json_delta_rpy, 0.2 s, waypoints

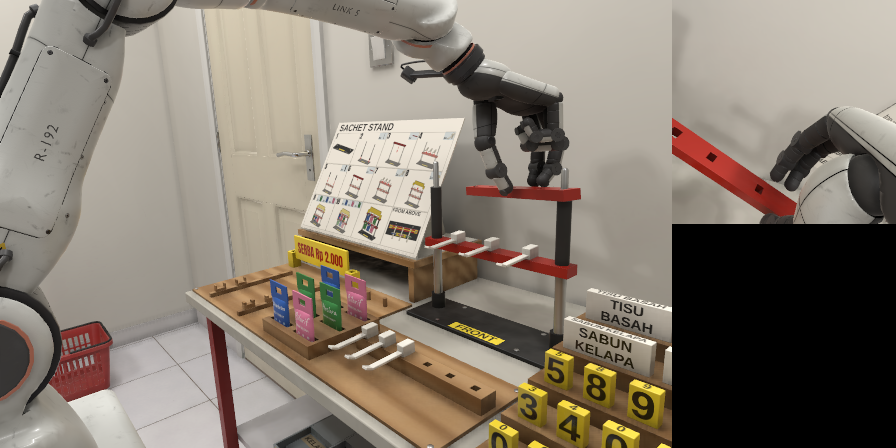R 783 -69 254, 6 -15 -99, 92 -37 11, 38, tips 21 37 177, 34 96 178, 9 96 178, -14 57 93, -30 55 85. Base. Camera 89 -515 376, 57 79 -22, 80 -60 -7

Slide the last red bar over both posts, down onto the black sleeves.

{"arm": {"position": {"x": 1.0, "y": -2.2, "z": -16.4}, "rotation": {"roll": 0.7, "pitch": -0.1, "yaw": -0.5}, "thumb": {"thumb_x": 0.1, "thumb_y": 0.2, "thumb_z": 0.1}, "middle": {"middle_x": 0.0, "middle_y": -0.5, "middle_z": 0.0}, "ring": {"ring_x": -0.1, "ring_y": 0.0, "ring_z": 0.1}, "little": {"little_x": 0.3, "little_y": 0.0, "little_z": 0.1}}, "base": {"forward": 0.4, "left": -0.1, "turn_left": 0.0}}
